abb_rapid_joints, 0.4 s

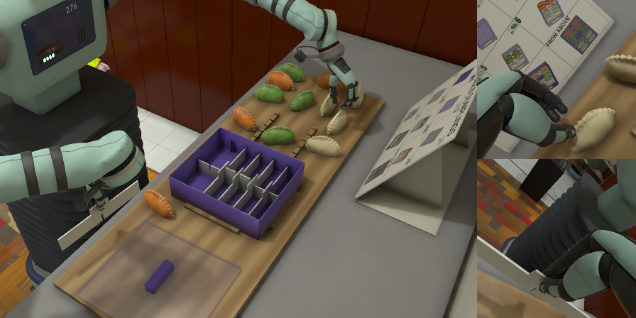R joints 72 64 -68 106 158 -117 -70, 366 -215 133, 0 0 -100, -97 24 0, 0, tips 12 30 105, 18 42 105, 3 44 105. L joints 54 66 -46 75 87 -58 26, 619 393 102, 0 0 -100, -99 14 0, 14, tips 13 -26 105, 18 -53 105, 3 -52 106. Torso joints 245. Base. Camera 928 -603 842, -38 62 -68, 85 53 1
T_ROB_R: MoveAbsJ [71.5,64.3,-68.1,106.2,158.0,-117.5,-69.9], vmax, fine, tool0;
T_ROB_R: g_MoveTo 0.0;
T_ROB_R: Set_thumb [12.3,30.4,105.0];
T_ROB_R: Set_index [17.8,41.6,105.2];
T_ROB_R: Set_middle [3.3,44.2,105.1];
T_ROB_L: MoveAbsJ [53.9,66.0,-46.0,74.6,87.4,-57.9,26.4], vmax, fine, tool0;
T_ROB_L: g_MoveTo 14.3;
T_ROB_L: Set_thumb [12.7,-25.7,105.0];
T_ROB_L: Set_index [17.7,-52.8,105.2];
T_ROB_L: Set_middle [3.0,-52.4,105.8];
Set_torso [245.4];
Set_base [0.0,0.0,0.0];

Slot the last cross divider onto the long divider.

T_ROB_R: MoveAbsJ [70.8,64.6,-65.4,106.7,154.3,-105.7,-61.4], vmax, fine, tool0;
T_ROB_R: Set_thumb [13.1,36.5,102.7];
T_ROB_R: Set_index [17.9,41.5,105.0];
T_ROB_R: Set_middle [3.4,42.9,104.4];
T_ROB_L: MoveAbsJ [54.0,66.0,-46.0,74.7,87.3,-57.9,26.4], vmax, fine, tool0;
T_ROB_L: g_MoveTo 14.4;
T_ROB_L: Set_thumb [12.7,-26.0,105.0];
T_ROB_L: Set_index [17.7,-52.7,105.3];
T_ROB_L: Set_middle [3.0,-52.4,105.7];
Set_base [0.1,-0.1,0.0];
